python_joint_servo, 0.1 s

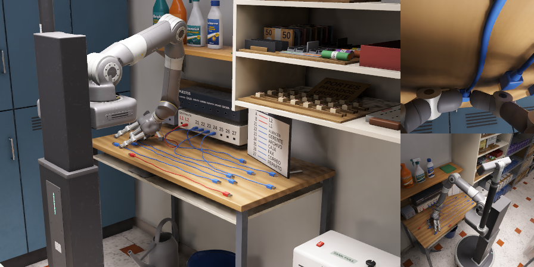R joints -5 66 20 103 -108 -35 -41, 459 382 810, -21 68 -70, -98 -14 15, 8, tips 0 -18 158, 30 116 164, 0 13 161, -30 110 168. Torso joints 851. Camera -932 -1673 1544, 63 72 -27, 75 -66 0
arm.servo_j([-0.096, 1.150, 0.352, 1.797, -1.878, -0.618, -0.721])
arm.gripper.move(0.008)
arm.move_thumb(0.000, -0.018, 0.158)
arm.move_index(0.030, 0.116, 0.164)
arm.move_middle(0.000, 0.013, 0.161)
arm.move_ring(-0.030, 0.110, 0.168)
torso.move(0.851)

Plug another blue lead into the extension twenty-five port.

arm.servo_j([-0.094, 1.151, 0.356, 1.797, -1.875, -0.612, -0.732])
arm.gripper.move(0.000)
arm.move_thumb(0.000, -0.009, 0.154)
arm.move_index(0.030, 0.109, 0.169)
arm.move_middle(0.000, 0.000, 0.153)
arm.move_ring(-0.030, 0.106, 0.171)
